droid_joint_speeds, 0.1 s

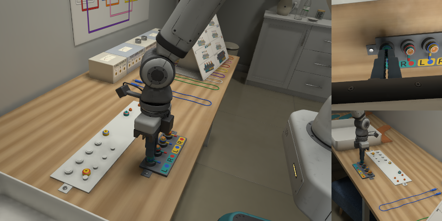R joints -18 37 116 0 27 22, 510 144 50, 0 0 -100, -8 -100 0, 4. Torso joints 439. Base. Camera 375 597 464, 20 -83 -52, -95 -29 10

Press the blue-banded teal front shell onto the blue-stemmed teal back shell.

[0.00, 0.00, 0.00, 0.00, 0.00, 0.00, 1.00, 0.000, 0.000, 0.000, 0.00]
